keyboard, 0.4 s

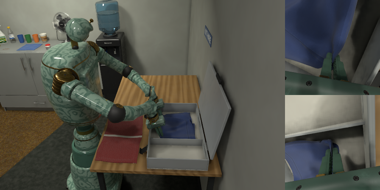R 71 954 1100, 33 94 -6, -94 33 7, 4. L 82 956 1295, 33 94 -6, -94 34 7, 6. Base. Camera 997, -2 52 86, 100 5 0

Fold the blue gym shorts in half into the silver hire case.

R> a2 f1 z2 L> a1 f1 x2
